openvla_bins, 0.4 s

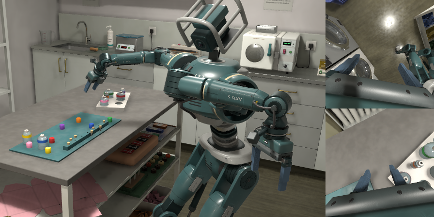R -400 -109 2103, -48 69 55, 57 -22 79, 54. L 292 187 1058, -4 95 32, -39 -31 87, 110. Base. Camera 706, 4 -95 -32

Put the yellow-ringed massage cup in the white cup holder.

98 150 57 131 94 121 125 128 128 128 128 128 128 255 128 128 128
